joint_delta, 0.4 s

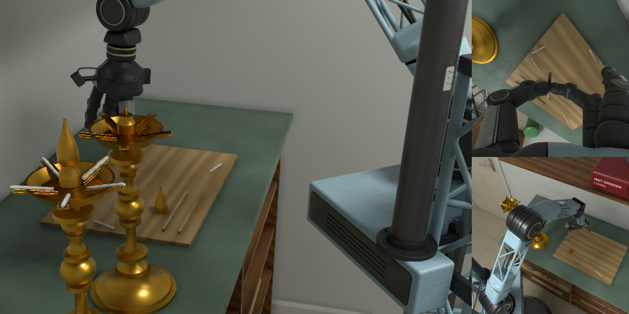R joints -35 32 8 100 -1 45 40, 565 473 194, 1 9 -100, 100 6 1, 0, tips 0 -14 158, 30 101 173, 0 8 160, -30 100 174. Torso joints 547. Base. Camera -689 796 756, 81 -39 -43, -42 -91 3

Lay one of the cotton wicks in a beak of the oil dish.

R475406519560529516543500t500503498i500500500m500494497r500500500 B500500500
